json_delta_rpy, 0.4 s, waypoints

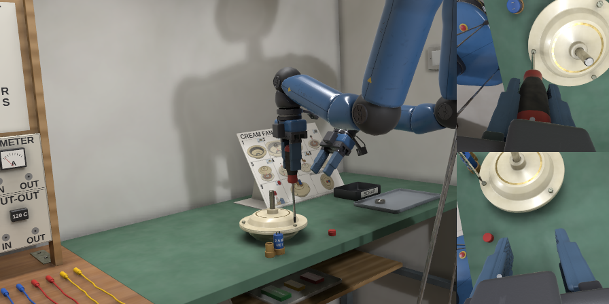R 469 -214 166, 33 58 -74, 87 -50 0, 50. L 471 -8 217, 0 0 -100, 80 -60 0, 30. Base. Camera -78 1168 438, 53 -84 -14, -85 -53 -6

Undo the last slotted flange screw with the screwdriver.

{"right": {"position": {"x": -0.1, "y": 0.0, "z": -0.1}, "rotation": {"roll": 0.1, "pitch": 0.0, "yaw": 0.0}}, "left": {"position": {"x": 0.2, "y": -0.1, "z": -0.8}, "rotation": {"roll": 0.0, "pitch": 0.0, "yaw": -54.8}, "grip": 0.00}, "base": {"forward": 0.0, "left": -0.1, "turn_left": 0.0}}
